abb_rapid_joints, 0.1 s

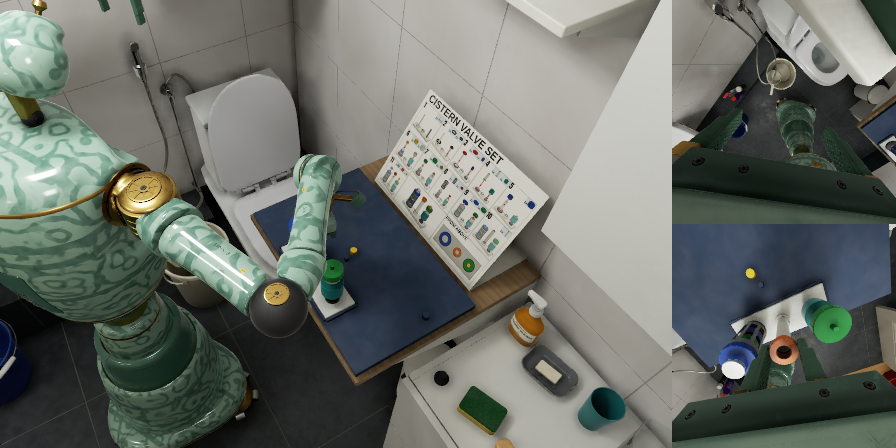R joints 96 105 -93 130 -125 112 29, 255 -453 169, -4 2 -100, -64 -76 1, 37. L joints 135 38 -112 84 162 -122 83, 478 246 392, 0 0 -100, 0 -100 0, 110. Torso joints 420. Base. Camera -319 -826 1115, 53 30 -79, 50 -87 1
T_ROB_R: MoveAbsJ [96.0,105.3,-92.5,130.2,-125.5,111.9,28.5], vmax, fine, tool0;
T_ROB_R: g_MoveTo 37.0;
T_ROB_L: MoveAbsJ [134.6,38.4,-112.2,83.7,162.3,-121.7,83.3], vmax, fine, tool0;
T_ROB_L: g_MoveTo 110.0;
Set_torso [419.8];
Set_base [0.0,0.0,0.0];

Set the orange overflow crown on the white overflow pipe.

T_ROB_R: MoveAbsJ [96.2,106.5,-93.4,131.9,-126.5,109.2,30.4], vmax, fine, tool0;
T_ROB_R: g_MoveTo 32.1;
